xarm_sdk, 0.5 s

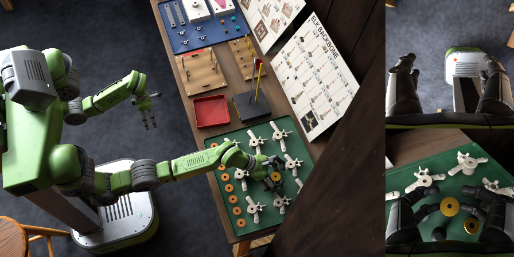R 771 -332 843, 72 -34 -60, -42 -91 0, 36, tips 18 -25 130, 18 27 130, -18 27 130, -18 -26 130. L 343 183 715, 0 0 -100, 0 -100 0, 126, tips 18 74 147, 18 -74 147, -18 -74 147, -18 74 147. Base. Camera 401 -746 2196, 7 47 -88, 96 -28 -7
right.set_servo_cartesian([771.1, -331.8, 843.2, -179.9, -52.9, -25.0])
right.set_gripper_position(241)
right.move_thumb(18.4, -24.8, 130.4)
right.move_index(18.4, 26.9, 130.4)
right.move_middle(-18.4, 27.2, 130.3)
right.move_ring(-18.4, -26.5, 130.3)
left.set_servo_cartesian([342.6, 183.5, 715.0, 179.9, 0.0, 0.1])
left.set_gripper_position(850)
left.move_thumb(18.4, 74.0, 146.6)
left.move_index(18.4, -74.1, 146.5)
left.move_middle(-18.4, -74.1, 146.5)
left.move_ring(-18.4, 74.1, 146.5)
base.move(0.0, 0.0, 0.0)

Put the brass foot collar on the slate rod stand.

right.set_servo_cartesian([770.8, -331.6, 845.0, -179.9, -53.0, -25.0])
right.set_gripper_position(184)
right.move_thumb(18.4, -22.2, 130.4)
right.move_index(18.4, 20.9, 129.9)
right.move_middle(-18.4, 23.9, 130.5)
right.move_ring(-18.4, -23.8, 130.1)
left.set_servo_cartesian([342.1, 183.5, 715.1, 179.9, 0.0, 0.1])
base.move(0.0, 0.1, 0.0)
